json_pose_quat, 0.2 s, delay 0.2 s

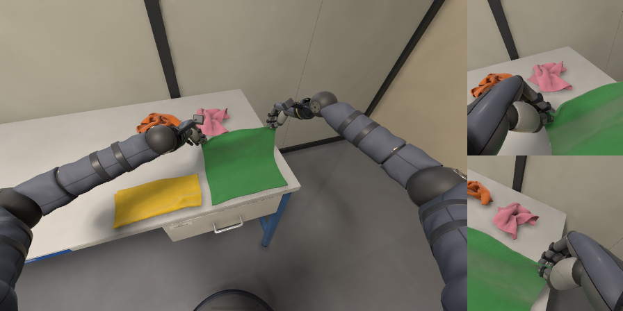R 700 -145 957, 4 34 -94, 95 28 14, 0, tips 16 46 121, 20 58 125, 4 55 124, -12 51 121, -27 54 109. L 624 111 957, 26 -44 -86, -95 -28 -14, 0, tips 15 -41 125, 22 -49 125, 4 -49 126, -12 -47 121, -28 -49 109. Base. Head 0 48. Camera 130 0 1423, 67 0 -74, 0 -100 0
{"right": {"position": [0.700, -0.145, 0.957], "rotation": [0.085, -0.579, -0.797, -0.151], "gripper": 0.000, "thumb": [0.016, 0.046, 0.121], "index": [0.020, 0.058, 0.125], "middle": [0.004, 0.055, 0.124], "ring": [-0.012, 0.051, 0.121], "little": [-0.027, 0.054, 0.109]}, "left": {"position": [0.624, 0.111, 0.957], "rotation": [0.098, 0.762, -0.590, 0.249], "gripper": 0.000, "thumb": [0.015, -0.041, 0.125], "index": [0.022, -0.049, 0.125], "middle": [0.004, -0.049, 0.126], "ring": [-0.012, -0.047, 0.121], "little": [-0.028, -0.049, 0.109]}, "base": [0.000, 0.000, 0.000], "head": [0.001, 0.837]}

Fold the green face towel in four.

{"right": {"position": [0.679, -0.149, 0.955], "rotation": [0.057, -0.577, -0.797, -0.167], "thumb": [0.019, 0.068, 0.110], "index": [0.020, 0.041, 0.118], "middle": [0.005, 0.048, 0.121], "ring": [-0.012, 0.052, 0.122]}, "left": {"position": [0.600, 0.109, 0.955], "rotation": [0.076, 0.755, -0.595, 0.266], "thumb": [0.019, -0.075, 0.107], "index": [0.019, -0.031, 0.117], "middle": [0.005, -0.039, 0.121]}, "head": [0.001, 0.836]}
